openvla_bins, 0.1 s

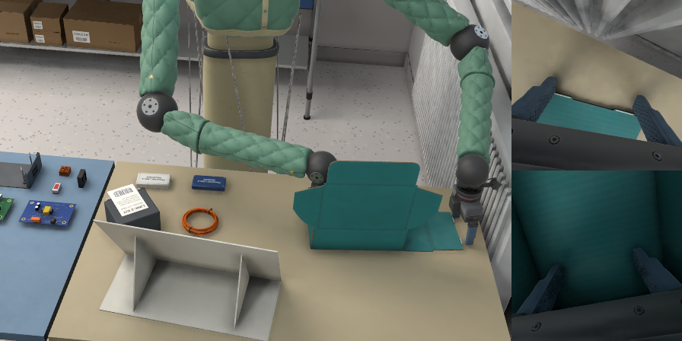R 208 152 1858, 17 76 62, 2 63 -78, 90. L 588 161 1873, 7 77 63, 10 62 -78, 100. Base. Camera 2147, 4 -78 -63

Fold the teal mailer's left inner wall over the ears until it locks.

128 128 128 128 128 128 208 128 124 124 127 128 130 231 128 128 128
